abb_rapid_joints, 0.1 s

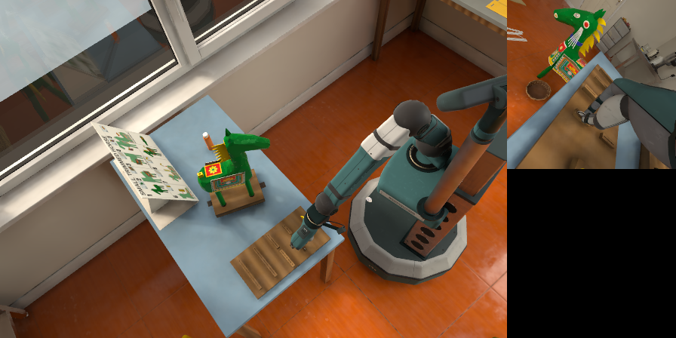R joints -74 25 111 7 -7, 207 546 755, 8 -2 -100, 18 98 0, 0, tips 15 41 124, 17 53 126, 6 44 72. Torso joints 417. Base. Camera -79 828 2108, 41 -26 -88, -73 -67 -14
MoveAbsJ [-73.8,25.1,110.5,7.3,-7.4], vmax, fine, tool0;
g_MoveTo 0.0;
Set_thumb [15.5,41.2,124.3];
Set_index [16.9,52.7,125.7];
Set_middle [6.5,43.7,72.3];
Set_torso [416.7];
Set_base [0.0,0.0,0.0];

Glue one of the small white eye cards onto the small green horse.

MoveAbsJ [-73.9,24.9,110.5,7.6,-7.3], vmax, fine, tool0;
g_MoveTo 0.2;
Set_thumb [16.2,52.3,120.7];
Set_index [18.5,42.3,122.1];
Set_middle [6.5,43.6,69.4];
